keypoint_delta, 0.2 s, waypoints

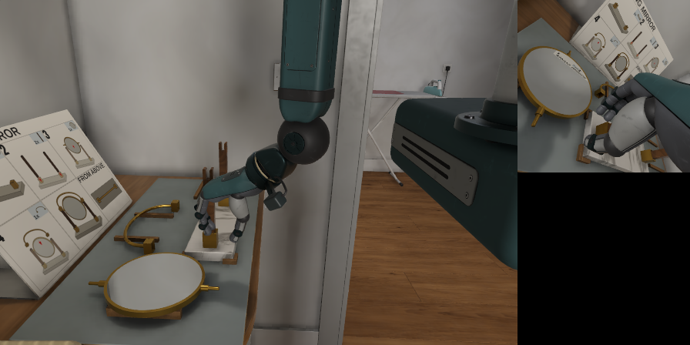R -62 305 558, -9 98 19, -94 -15 32, 34, tips 15 22 125, 21 71 125, 4 72 125. Base. Camera 417, 1 33 95, 100 -2 0

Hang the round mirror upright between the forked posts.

R462507459540485536525506504t500499500i500500500m500501500 B500500500
